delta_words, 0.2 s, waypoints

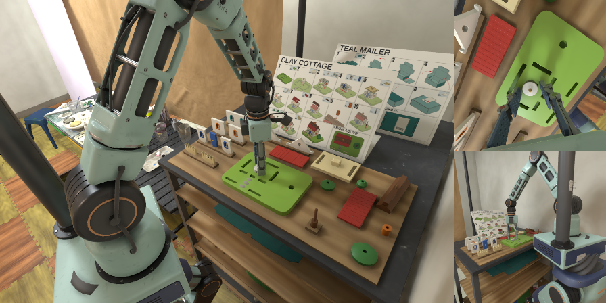R 46 546 631, 0 100 0, 6 0 -100, 49. Base. Camera 598, -7 61 79, 99 11 0

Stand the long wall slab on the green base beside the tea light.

R left 1 up 30 away 7 cw 1 open 1 B500500500
